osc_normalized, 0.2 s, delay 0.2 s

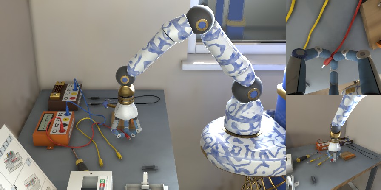R 504 -77 23, 0 0 -100, -94 -33 0, 7, tips 0 -15 132, 6 6 129, -9 7 130. Base. Camera 757 1198 833, -22 -87 -44, -97 24 1

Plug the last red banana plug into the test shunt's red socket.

[0.027, -0.064, 0.161, -0.002, -0.009, 0.069, 1.00, 0.000, 0.032, -0.022, -0.036, -0.017, -0.029, 0.034, -0.019, -0.030, 0.000, 0.000, 0.000]
